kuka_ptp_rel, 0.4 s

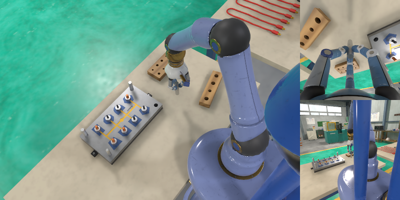R joints 19 21 1 118 -1 42 -50, 436 -123 979, 0 0 -100, 84 54 0, 12, tips 0 -13 146, 12 6 147, -13 7 146. Torso joints 586. Base. Camera -5 428 1965, 41 -36 -84, -76 -64 -10

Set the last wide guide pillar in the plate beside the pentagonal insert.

PTP_REL {A1 -11.70, A2 3.93, A3 -0.32, A4 -5.37, A5 0.16, A6 1.37, A7 21.88}
GRIP(0.0)
